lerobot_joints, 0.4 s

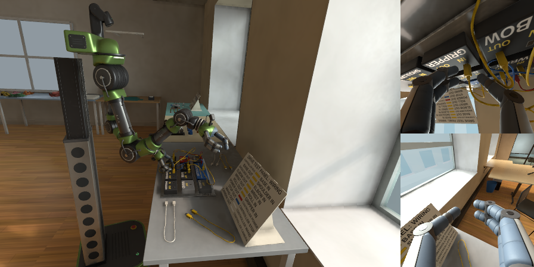R joints 37 8 126 -1 -63 100, 472 -635 426, 15 -93 -35, -98 -20 9, 24, tips 0 -21 145, 12 20 146, -12 20 147. L joints -62 -8 95 -62 -72 -48, 402 -103 73, 55 -38 -74, 71 68 17, 33, tips 0 27 146, 12 -24 147, -12 -22 147. Torso joints 751. Base. Camera 80 -1294 738, 38 87 -32, 92 -39 5
{"right_j1.pos": 37.4, "right_j2.pos": 8.0, "right_j3.pos": 126.4, "right_j4.pos": -0.7, "right_j5.pos": -63.0, "right_j6.pos": 99.8, "right_grip.pos": 19, "right_thumb_x.pos": 0.0, "right_thumb_y.pos": -21.4, "right_thumb_z.pos": 145.3, "right_index_x.pos": 11.5, "right_index_y.pos": 20.0, "right_index_z.pos": 146.3, "right_middle_x.pos": -11.5, "right_middle_y.pos": 20.2, "right_middle_z.pos": 146.8, "left_j1.pos": -62.5, "left_j2.pos": -8.5, "left_j3.pos": 94.6, "left_j4.pos": -62.5, "left_j5.pos": -71.9, "left_j6.pos": -48.2, "left_grip.pos": 26, "left_thumb_x.pos": 0.0, "left_thumb_y.pos": 26.9, "left_thumb_z.pos": 146.1, "left_index_x.pos": 11.5, "left_index_y.pos": -24.2, "left_index_z.pos": 147.3, "left_middle_x.pos": -11.5, "left_middle_y.pos": -21.5, "left_middle_z.pos": 146.6, "t1.pos": 751.1, "forward.pos": 0.0, "left.pos": 0.0, "turn_left.pos": 0.0}

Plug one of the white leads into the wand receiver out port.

{"right_j1.pos": 37.4, "right_j2.pos": 8.0, "right_j3.pos": 126.3, "right_j4.pos": -0.7, "right_j5.pos": -63.0, "right_j6.pos": 99.8, "right_grip.pos": 19, "right_thumb_x.pos": 0.0, "right_thumb_y.pos": -21.4, "right_thumb_z.pos": 145.3, "right_index_x.pos": 11.5, "right_index_y.pos": 20.0, "right_index_z.pos": 146.3, "right_middle_x.pos": -11.5, "right_middle_y.pos": 20.2, "right_middle_z.pos": 146.8, "left_j1.pos": -64.8, "left_j2.pos": -11.0, "left_j3.pos": 111.3, "left_j4.pos": -59.8, "left_j5.pos": -80.8, "left_j6.pos": -59.8, "left_grip.pos": 20, "left_thumb_x.pos": 0.0, "left_thumb_y.pos": 21.5, "left_thumb_z.pos": 146.1, "left_index_x.pos": 11.5, "left_index_y.pos": -20.4, "left_index_z.pos": 146.2, "left_middle_x.pos": -11.5, "left_middle_y.pos": -20.4, "left_middle_z.pos": 147.2, "t1.pos": 751.2, "forward.pos": -0.1, "left.pos": 0.1, "turn_left.pos": 0.0}
